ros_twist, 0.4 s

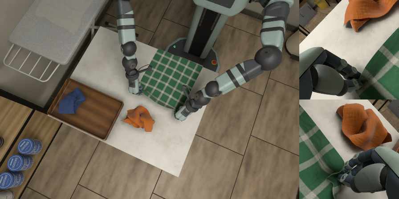R 582 -181 27, -23 20 -95, 96 21 -19, 0, tips 16 39 103, 20 50 104, 6 41 107, -8 36 47. L 612 42 21, -16 -22 -96, -97 21 12, 0, tips 11 -30 106, 20 -40 105, 7 -41 106, -9 -36 47. Base. Camera 867 10 1065, -24 -12 -96, -41 91 -1

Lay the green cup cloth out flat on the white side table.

right_twist: {linear: {x: 0.002, y: -0.003, z: -0.002}, angular: {x: -0.01, y: -0.02, z: -0.02}}
right_gripper: {position: 0.000}
right_thumb: {thumb_x: 0.000, thumb_y: 0.000, thumb_z: 0.000}
right_index: {index_x: 0.000, index_y: 0.000, index_z: 0.000}
right_middle: {middle_x: 0.000, middle_y: 0.000, middle_z: 0.000}
right_ring: {ring_x: 0.000, ring_y: 0.000, ring_z: 0.000}
left_twist: {linear: {x: 0.004, y: 0.000, z: -0.002}, angular: {x: 0.00, y: 0.00, z: 0.00}}
left_gripper: {position: 0.000}
left_thumb: {thumb_x: 0.000, thumb_y: 0.000, thumb_z: 0.000}
left_index: {index_x: 0.000, index_y: 0.000, index_z: 0.000}
left_middle: {middle_x: 0.000, middle_y: 0.000, middle_z: 0.000}
left_ring: {ring_x: 0.000, ring_y: 0.000, ring_z: 0.000}
cmd_vel: {linear: {x: 0.000, y: 0.000}, angular: {z: 0.000}}
